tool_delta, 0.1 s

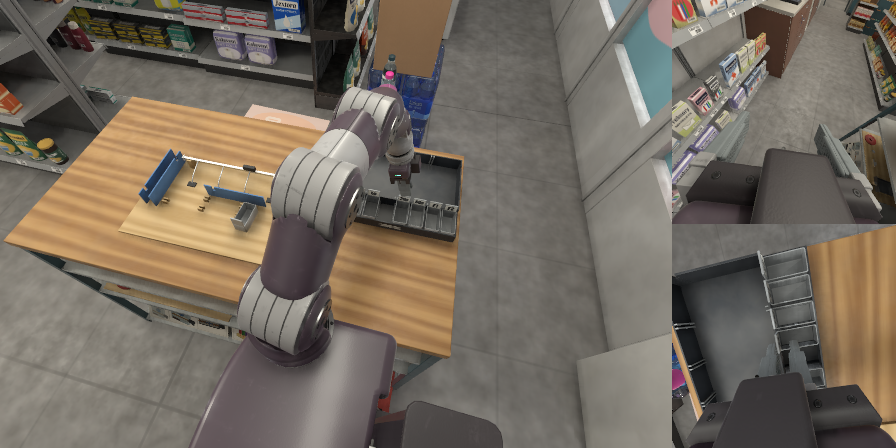R 194 729 569, 28 96 -6, -25 1 -97, 18. L -489 529 -365, -87 50 4, 5 0 100, 94. Base. Head -75 58. Camera 1713, 0 85 53, 100 0 0

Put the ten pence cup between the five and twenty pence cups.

R451516484498492501500 L500500500500500500500 B500500500
